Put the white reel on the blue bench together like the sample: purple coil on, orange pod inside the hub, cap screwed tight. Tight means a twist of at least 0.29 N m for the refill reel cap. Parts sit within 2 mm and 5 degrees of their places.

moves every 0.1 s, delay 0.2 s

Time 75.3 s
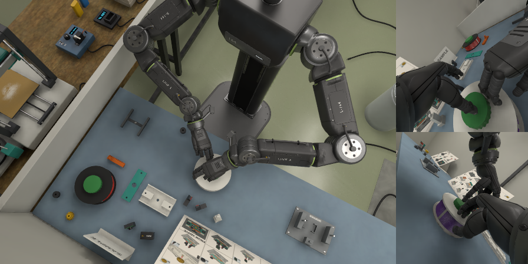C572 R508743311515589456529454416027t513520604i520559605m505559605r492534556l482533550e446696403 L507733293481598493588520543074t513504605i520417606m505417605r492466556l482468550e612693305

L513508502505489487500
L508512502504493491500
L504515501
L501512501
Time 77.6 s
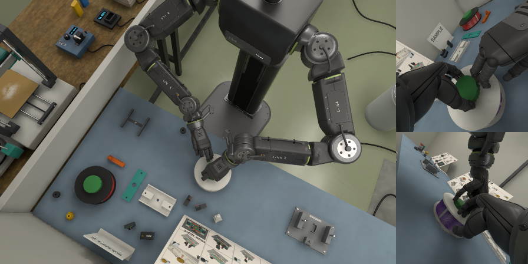C572 R508744311516588454529452418028t513520604i520560605m505561604r492534556l482533550e446698404 L514740294500600500584500554057t514494605i520425605m505425605r492466554l482467549e609693304

Ri501498501 L500501499500534500500t498467493r500500498
L500501499500535501500r500500498l500500498
L500500500500534501500t494468493m502519496r500500498l500500498
Ri500498500m499493502 L499500500500524501500t490468493r500500498
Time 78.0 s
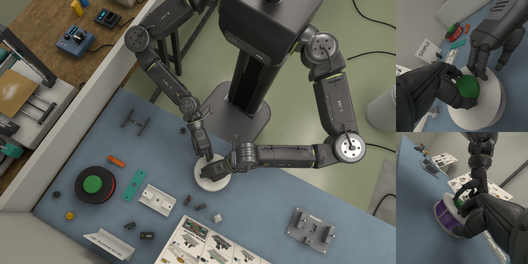C572 R508743311516587454529451418028t513520604i520560606m505560605r492534556l482533550e446698404 L514740294501600500598499520055t520493605i519426605m502427605r492466552l482467547e610690304

L499500501500514501500t486469493r500500498l500499498
Lt483469493i500521498m504519496r500500498
hold
Ri499497499 Lt481469493r500499498l500499498
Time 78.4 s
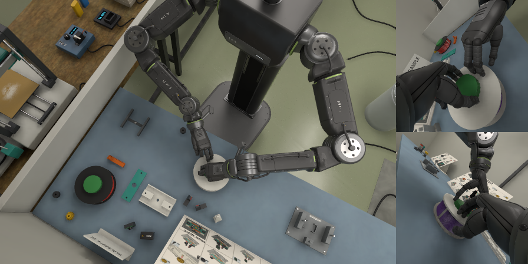C572 R508743311516587454529451418027t513520604i521560606m506560605r492534556l482533550e446698404 L513740294500600499600500501054t523492604i519425605m501427605r492466549l482466544e609690304

Rm499494503 Lt488475496i500515500m503516497r500499499l500500499
Lt494492500i500505501m502505500r500500501
Lt501500500i500499500m500499500l500500501
Ri500498499 L502500501501503500500t500502500l500500501
L501501500t500502500i500499500m500499500
Lt500503500i500499500m501499500
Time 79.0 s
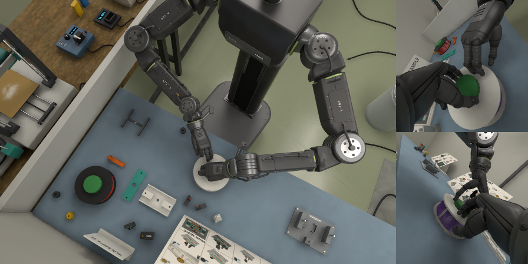C572 R508743311516587454529451418027t513520604i520559605m506559605r492534556l482533550e446698404 L513740294499600499600501500057t524493604i518422605m500424605r492466549l481465544e609690304

R499513498 L501499499t499507500i500496500m501496500r500500501l500500501
R499503499 L501490499t495512500i501490500m502490500r500500502
R497491500i500500501 L501479498t492511499m505487499r500501503l501502503
R492476509i500502500 L507470497500499504500t492507500i501496500m504492500
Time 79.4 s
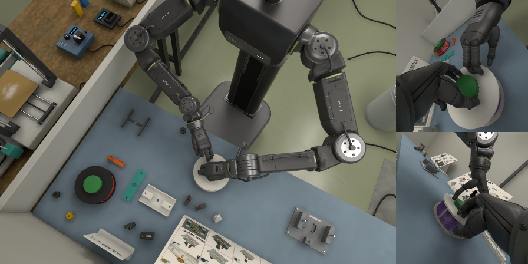C572 R508743311516588454529452418026t513520604i520557605m505560605r492534556l482533550e446698404 L514739294500600500600500498067t523498605i518418605m501420605r492466550l481465545e610690304

R485463521i500502500 L514466497500498509500i501501501m503500500r500500502l500500502e526485504
R480457537i500501500m500502498 L523467497499497515500t497501500i501503501m501504500r500500502l500500501
R477459545m501505498e476461540 L529473497499496519500l500500501
R478468542 L531479495500496521500r500500502l501501502
